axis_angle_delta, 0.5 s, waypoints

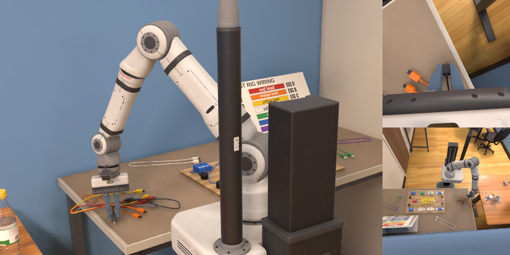R 392 294 850, -15 3 -99, 31 95 -2, 14. Base. Camera -1044 737 1576, 85 -43 -29, -46 -89 -3

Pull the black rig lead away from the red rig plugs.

position: 0.9 -0.2 1.7; rotation: -0.02 -1.00 0.03 1.9; gripper: 0.0
